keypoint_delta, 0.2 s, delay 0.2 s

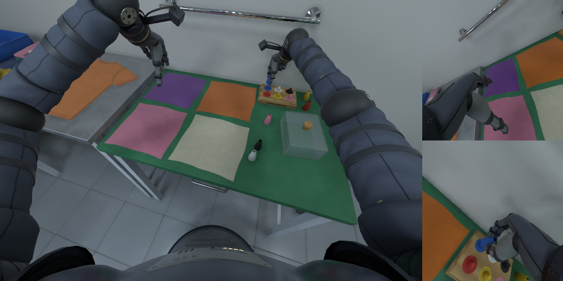R 283 423 681, 0 100 -1, 15 1 99, 14, tips 15 30 124, 23 59 125, 6 58 126, -10 42 56, -22 42 51. L -156 275 474, 0 100 0, 2 0 -100, 96, tips 15 12 123, 21 -106 124, 4 -106 125, -13 -107 122, -28 -104 102. Base. Head -1 54. Camera 1270, 0 81 59, 100 0 0

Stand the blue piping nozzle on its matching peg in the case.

R500509499502501513498500486t501511497i499495498m500494497r500500500l501499501 L500500500 B500500500
